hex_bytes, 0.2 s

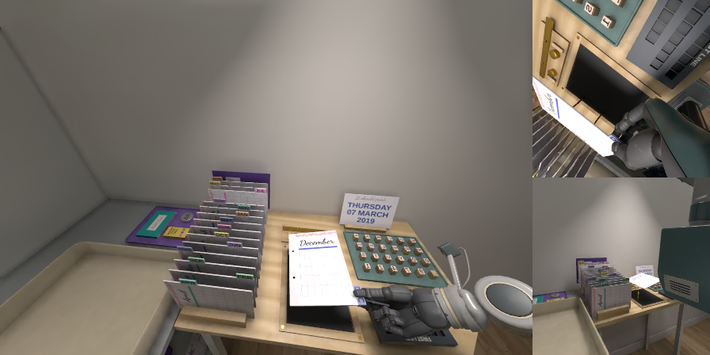R 206 439 190, -97 9 22, 11 99 10, 0, tips 15 40 124, 23 54 125, 6 52 124, -10 43 56, -22 42 50. Base. Camera 582, 0 55 84, 100 0 0

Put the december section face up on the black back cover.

7F886B80881E8067F3FFF800800800800800800800800800800800800800800800800800800
